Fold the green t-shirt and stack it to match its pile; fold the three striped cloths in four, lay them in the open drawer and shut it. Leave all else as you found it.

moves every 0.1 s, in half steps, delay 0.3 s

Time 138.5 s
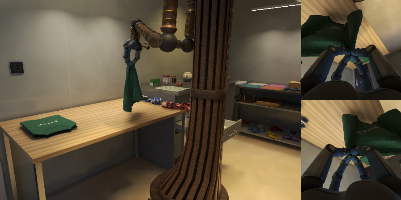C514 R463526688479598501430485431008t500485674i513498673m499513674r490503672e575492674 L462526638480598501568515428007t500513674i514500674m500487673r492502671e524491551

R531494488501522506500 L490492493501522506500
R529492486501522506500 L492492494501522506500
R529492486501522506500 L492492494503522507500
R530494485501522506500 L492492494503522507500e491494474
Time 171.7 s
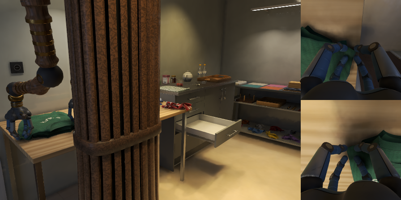C514 R374626608500600501400500499036t500472679i528500679m500527678r472500679e459533551 L307627546499600500501500400035t500528679i528500679m500472679r472500679e388530486

hold
Ri500501500m501502501
Rm501503501 Lm499498501
Rm501503502
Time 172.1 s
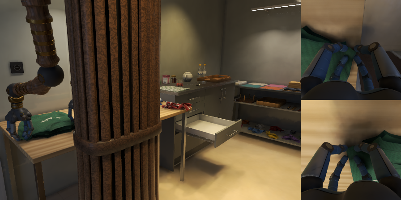C514 R374627609499600501400499499035t500472679i528500679m500526678r472500679e459533551 L307628547499600500501500400035t500528679i528500679m500473678r472500679e388530487

hold
Rm501503502
hold
Rm501503501 Lm499497502
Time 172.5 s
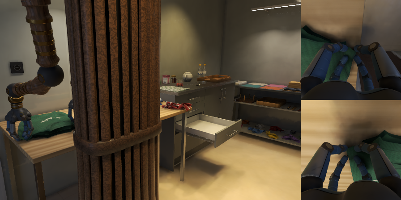C514 R374627609499600501400499499035t500472679i528500679m500527678r472500679e459533551 L306628547500600500501500400035t500528679i528500679m500473678r472500679e388530488

hold
Rm501504501
hold
Ri500499500
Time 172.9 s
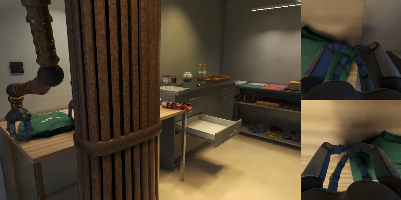C514 R374627609499600501400499499036t500472679i528500679m500527679r472500679e459533551 L306628547500600500501500400035t500528679i528500679m500473678r472500679e388530487

Lm499497502
hold
hold
Rm500503502 L502502497
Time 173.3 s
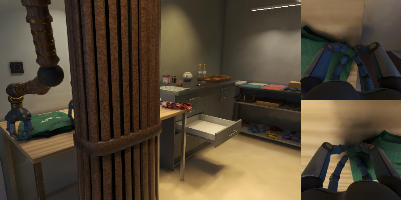C514 R374627609499600501400499499037t500472679i528500679m500528679r472500679e459533551 L306628547500600500501500400035t500528679i528500679m500473679r472500679e388530487

Lm498496501
Lm499496502
hold
Lm499496502
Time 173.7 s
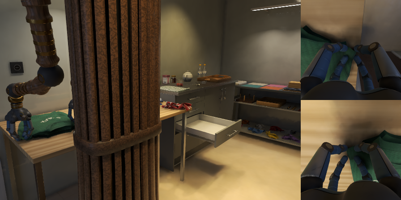C514 R374627609499600501400499499037t500472679i528500679m500528679r472500679e459533551 L307628547499600500501500400035t500528679i528500679m500473679r472500679e388530487

hold
Ri499500500
Rm501503501 Lm499495502
Ri500501500
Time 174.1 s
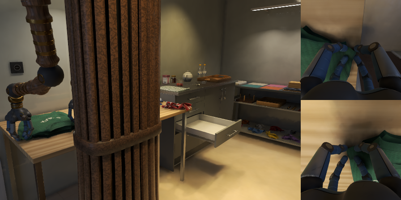C514 R374627609499600501400499499037t500472679i528500679m500528679r472500679e459533551 L307628547499600500501500400035t500528679i528500679m500473679r472500679e388530487

hold
hold
hold
hold
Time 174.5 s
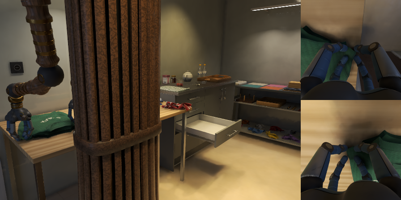C514 R374627609499600501400499499037t500472679i527500679m500528679r472500679e459533551 L307628547499600500501500400035t500528679i528500679m500473679r472500679e388530487

hold
hold
Ri501500500
Lm499495502
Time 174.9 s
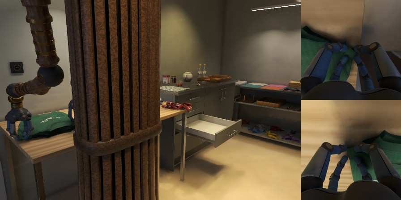C514 R374627609499600501400499499037t500472679i527500679m500528679r472500679e459533551 L307628547499600500501500400035t500528679i528500679m500473679r472500679e388530487

hold
Ri501499501
R502504497m501502501
R502506497 L501506498
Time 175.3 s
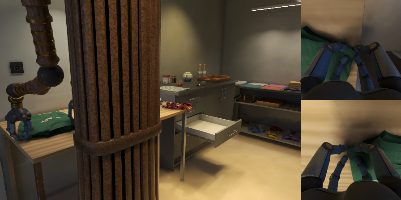C514 R374627609499600501400499499037t500472679i527500679m500528679r472500679e459533551 L307628547499600500501500400035t500528679i528500679m500473679r472500679e388530487

hold
hold
hold
Rt500502500i498500500m501501501r501500500 Lt500499500i499500500m499497502r501500500
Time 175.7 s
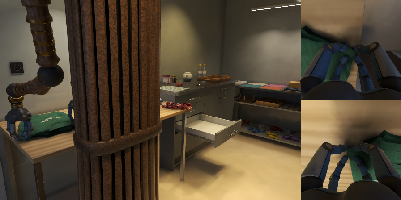C514 R374627609499600501400499499036t500472679i528500679m500528679r472500679e459533551 L307629547499600500501500400035t500528679i528500679m500473678r472500679e388530487

Rt500506500i494500500m500496501r505500501 Lt500496500i495500500m500503501r504500500
Rm500496500r505500500 L501504496
Rm500496500r505500500 Lt500496500i495500500m500504500r505500500
Rt500507497i490500495m501491496r510500495 Lt500497499i495500498m500504498r505500498
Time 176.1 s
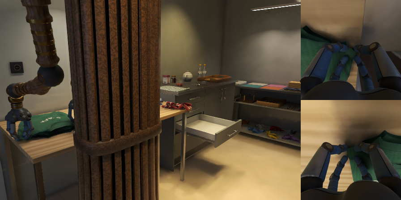C514 R374627609499600501400499499036t500472679i528500679m500527679r472500679e459533551 L307629547499600500501500400035t500528679i528500679m500473678r472500679e388530487

Rt500513493i481500490m501482491r518500490 Lt500486493i480500489m500520490r520500489
Rt500516491i477500487m501479488r522500487 Lt500478487i468500479m500531480r531500479
R501500498t500520487i472500480m500472481r528500481 Lt500473482i463500471m500538472r537500472
Rt500521485i471500476m500471477r529500477 Li469499475m500532475r532500475
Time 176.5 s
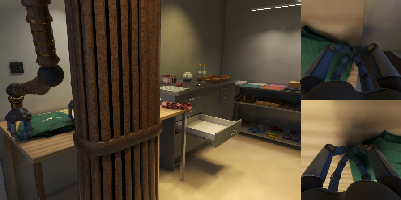C514 R374627609499600501400499499023t500479679i521500678m499521678r478500678e459533551 L307629547499600501501501400026t500523678i523500679m500477678r477500678e388530487

Ri471501476
hold
L501500498
hold
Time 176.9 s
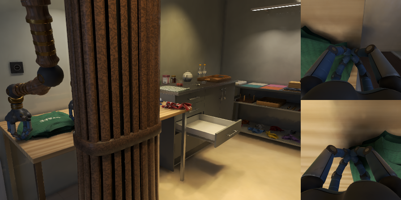C514 R374628608500600501400500499002t500489673i509499672m500510672r491499671e459533551 L307629547500600500501500400007t500514674i512501673m500487673r487500673e388530487

hold
hold
hold
hold
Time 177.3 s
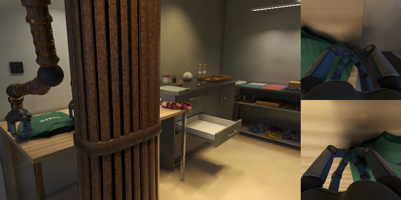C514 R374628608500600501400500499001t500489673i508499672m500510672r491499671e459533551 L307629547499600500501500400007t500514674i512501673m500487673r487500673e388530487

R501500498
hold
hold
hold
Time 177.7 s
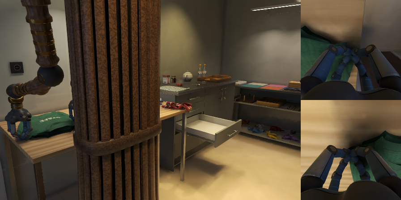C514 R374628608500600501400500499001t500489673i508499672m500510672r491499671e459533551 L307629547499600500501500400007t500514674i512501673m500487673r487500673e388530487

L501498498
R500488500 L501488498
R499478502 L500476500
R499474502 L499470502
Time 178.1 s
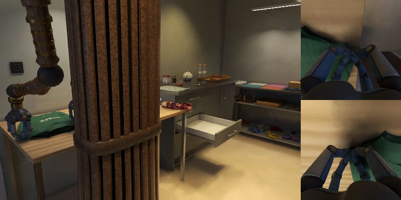C514 R374628608500600501400500499001t500489673i508499672m500510672r491499671e458533551 L307629547499600500501500400007t500514674i512501673m500487673r487500673e388530487

R499472502 L499470502
R499472502t500495506i507501507m500507507r492501508 L500472503
R497474500 L500472503
R497474500t500497504r494501506 L499472502
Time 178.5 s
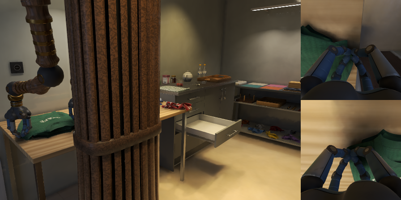C514 R374624609500600501400500499001t500489673i508499672m500510672r491499671e459533551 L306625547499600500501500400007t500514674i512501673m500487673r487500673e389530487

R498472503t500503501i500500502m500499502r500500502 L499470502
R499474502t500505500i497500501m500496501r504500501 L499472502
R500484500t500505500i496500500 L500482500
Rt500505500i495500500m500494500r505500500
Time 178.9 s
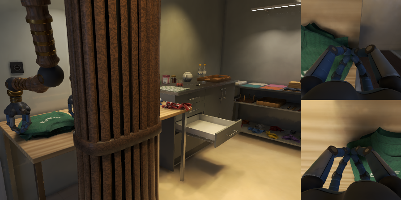C514 R373618609500600501400500499012t500484679i514500678m500516678r485500678e459533551 L306619548499600500501500400007t500514674i512501673m500487673r487500673e389530486

Rt500506499i494500499m500494499r507500499
Ri493500499m500493499r507500499 L501498498
R501498498t500506497i492499496m500492496r508500496
R504498501498500503500
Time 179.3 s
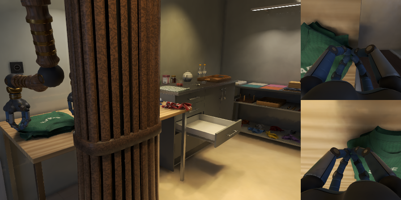C514 R373615610500600501400500499005t500489680i513500680m500513680r487500680e459533551 L305615548499600500501500400007t500514674i512501673m500487673r487500673e389530487

R513502506489500512500t500503497i496499496m500495496r505500496
R519504511480500518500t500501498i498500498m500498498r502500498
R521502515477500523500t500494499i505500499m500505499r495500499
R521502515477500523500t500498499i501500499m500501499r499500499
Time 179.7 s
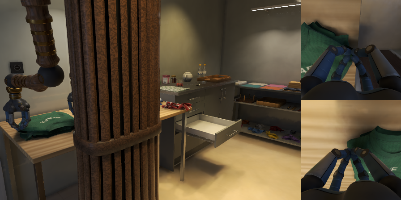C514 R373615610499600500400499499002t500490680i511500680m500511681r488500681e459533551 L305615548499600500501500400007t500514674i512501673m500487673r487500673e389530487

R522504513477500523500t500494499i506500499m500506499r494500499
R520504514478500524500t500498500i502500500m500502500r498500500
R520504514479500522500t500493500i508500500m500508500r492500500
R522504513478500521500t500497500i503500500m500503500r497500500
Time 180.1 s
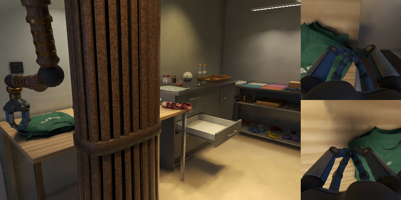C514 R377616613484597483401484500008t500486679i514500679m500514679r486500679e462533552 L305615548499600500501500400007t500514674i512501673m500487673r487500673e389530487

R522504513477500523500t500492500i508500500m500508500r492500500
R519508511477500523500t500489500i512500500m500511500r489500500
R511516505479500519500t500489500i512500500m500512500r488500500
R503524500479500519500
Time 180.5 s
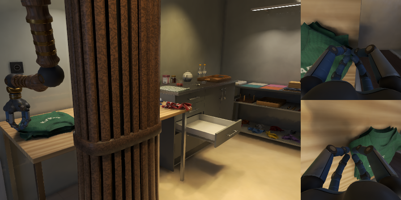C514 R380616615468589467406467505019t500481679i519500679m500519679r481500679e463533555 L305615548499600500501500400007t500514674i512501673m500487673r487500673e389530487

R500528497481500521500
R498522496483500517500
R493510490491500509500
R487502484
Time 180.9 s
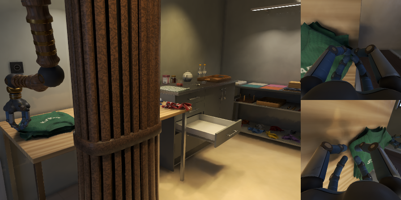C514 R382620617454575452412453512041t500469679i530500678m500530679r470500679e459531562 L305615548499600500501500400007t500514674i512501673m500487673r487500673e389530487

R486498478
R483498478
R484500481
R483500483
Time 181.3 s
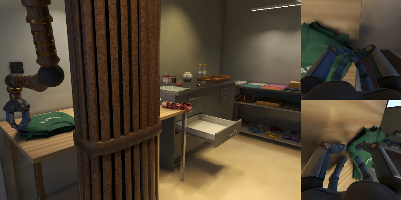C514 R381623615448567447417447516044t500469679i532500679m500532679r468500679e457530567 L305615548499600500501500400007t500514674i512501673m500487673r487500673e389530487

R484498481
R484498481
R486498482
R487498484
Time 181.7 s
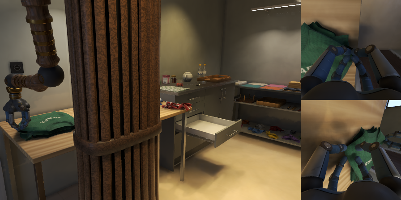C514 R377623611448567447416448515044t500469679i532500679m500532679r468500679e457530565 L305615548499600500501500400007t500514674i512501673m500487673r487500673e389530487

hold
hold
R501498498
hold
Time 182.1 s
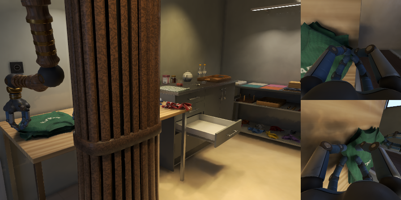C514 R373623607448567447416448515044t500469679i532500679m500532679r468500679e457531563 L305615548499600500501500400007t500514674i512501673m500487673r487500673e389530487

hold
Rm500499500r501500500
Rt500504500i496500500m500495500r505500500
hold
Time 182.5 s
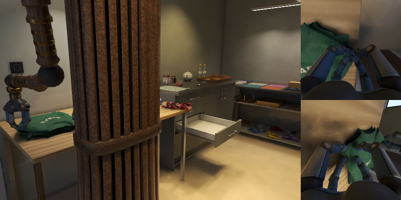C514 R373623607448567447416448516044t500469679i532500679m500532679r468500679e457531563 L305615548499600500501500400007t500514674i512501673m500487673r487500673e389530487

Rt500504500i496500500m500495500r505500500
Rt500504500i495500500m500496500r504500500
Rt500508497i489500495m500488495r512500495
Rt500518490i473500485m500473484r527500484
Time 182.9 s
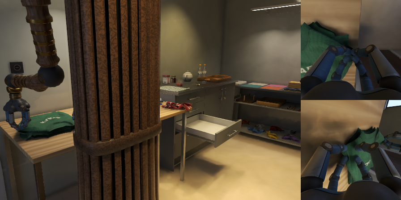C514 R373623607448567447416448516038t500471679i530500679m500529679r471500679e457531563 L305615548499600500501500400007t500514674i512501673m500487673r487500673e389530487

Rt500527483i462500473m500461472r539500472
Rt500524484i467500476m500467475r533500475
Rt500516489i476501482m500475481r525501481
hold
